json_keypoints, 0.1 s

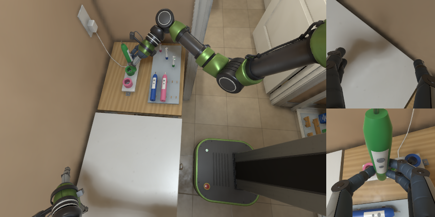R 642 -432 139, 71 7 -70, -6 -98 -16, 18, tips 0 -17 143, 12 20 146, -12 16 146. L 742 134 168, 39 -3 -92, 48 -85 24, 126, tips 0 75 145, 12 -74 147, -12 -74 147. Base. Camera 406 29 761, 9 -34 -93, -99 -10 -7
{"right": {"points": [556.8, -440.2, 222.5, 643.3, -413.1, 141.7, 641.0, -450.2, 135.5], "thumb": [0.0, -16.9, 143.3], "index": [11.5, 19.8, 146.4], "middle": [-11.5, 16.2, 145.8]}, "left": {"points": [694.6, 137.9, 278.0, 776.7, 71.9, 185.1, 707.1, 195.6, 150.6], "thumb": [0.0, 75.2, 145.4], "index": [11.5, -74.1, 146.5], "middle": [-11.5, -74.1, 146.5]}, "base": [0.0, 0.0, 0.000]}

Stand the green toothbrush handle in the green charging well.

{"right": {"points": [573.5, -453.0, 203.6, 667.8, -430.5, 131.9, 669.8, -453.4, 131.1], "thumb": [0.0, 16.8, 122.6], "index": [11.5, -14.2, 129.4], "middle": [-11.5, -12.8, 130.8]}, "left": {"points": [694.4, 137.8, 277.9, 776.6, 71.9, 185.0, 707.1, 195.7, 150.5]}}
